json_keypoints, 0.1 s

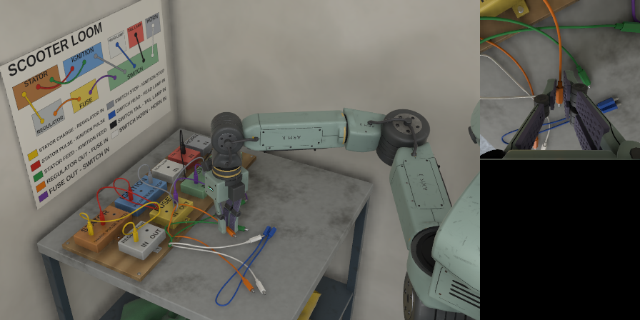R 738 -46 41, 2 1 -100, -23 -97 -2, 10. Base. Camera 67 708 892, 53 -64 -56, -77 -64 -1
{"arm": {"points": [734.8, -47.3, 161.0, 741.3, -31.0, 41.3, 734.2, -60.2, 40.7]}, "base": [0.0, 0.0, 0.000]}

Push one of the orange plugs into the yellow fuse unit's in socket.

{"arm": {"points": [737.8, -42.9, 189.7, 756.3, -28.1, 71.6, 753.4, -47.9, 70.4]}, "base": [-0.2, 0.0, 0.000]}
